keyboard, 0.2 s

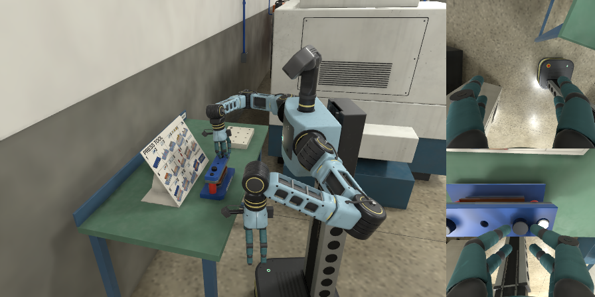R -12 733 1323, 17 98 -4, 25 0 97, 29, tips 18 -23 131, 19 23 131, -19 22 131, -19 -23 131. L 72 657 657, 0 100 0, -1 0 100, 112, tips 19 66 131, 19 -66 131, -19 -66 131, -19 66 131. Base. Camera 1738, -1 47 88, 100 3 0

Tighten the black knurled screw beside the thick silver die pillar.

R> a1 r1 w7 q24 x1
